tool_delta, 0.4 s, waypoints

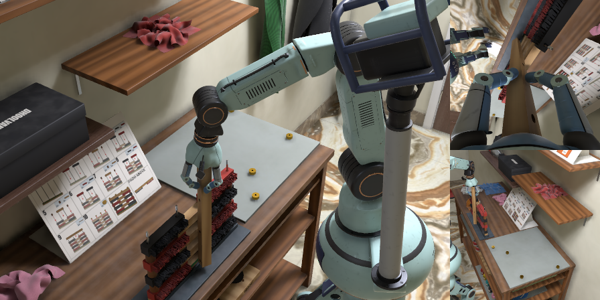R -72 954 1083, -13 99 4, -82 -13 56, 18, tips 0 -21 147, 8 4 141, -18 11 146. Base. Camera 1289, 0 61 79, 100 1 0

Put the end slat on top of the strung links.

R496476487491501500485t500512495i498500499m512488493 B500500500
